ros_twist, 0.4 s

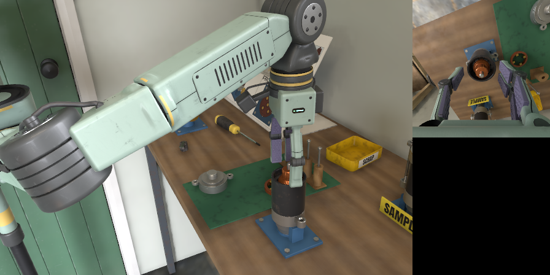R 708 -225 154, 0 0 -100, 20 98 0, 68. Base. Camera 457 -702 497, 20 86 -47, 96 -27 -9

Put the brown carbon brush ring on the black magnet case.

twist: {linear: {x: 0.024, y: 0.071, z: 0.082}, angular: {x: 0.00, y: 0.00, z: 0.00}}
gripper: {position: 0.072}
cmd_vel: {linear: {x: 0.000, y: 0.000}, angular: {z: 0.000}}
